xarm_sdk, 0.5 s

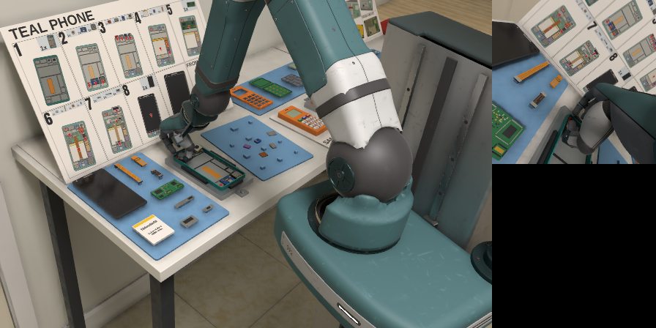R 99 -508 819, -12 -3 -99, 22 -98 0, 7, tips 17 32 106, 18 62 108, 7 44 70. Base. Camera 534 382 1507, -47 -67 -58, -84 54 7
arm.set_servo_cartesian([98.6, -508.0, 818.8, -180.0, 6.9, 12.5])
arm.set_gripper_position(58)
arm.move_thumb(17.0, 31.6, 106.5)
arm.move_index(17.8, 62.1, 108.3)
arm.move_middle(6.7, 44.1, 69.9)
base.move(0.0, 0.0, 0.0)

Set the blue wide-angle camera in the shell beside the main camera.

arm.set_servo_cartesian([96.6, -501.2, 852.3, -180.0, 7.1, 12.4])
arm.set_gripper_position(55)
arm.move_thumb(17.9, 32.3, 106.5)
arm.move_index(17.5, 62.1, 108.2)
arm.move_middle(6.5, 44.0, 72.9)
